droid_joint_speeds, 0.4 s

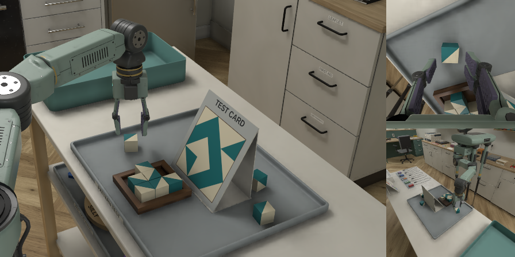R joints -77 101 95 54 76 94 -49, 652 499 77, -2 -5 -100, 95 -31 0, 52. Torso joints 620. Base. Camera 224 -618 828, 41 74 -53, 89 -46 4

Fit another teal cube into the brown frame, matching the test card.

[-0.03, 0.01, 0.01, 0.08, 0.05, -0.08, 0.01, 0.56, 0.000, 0.000, 0.000, 0.000]
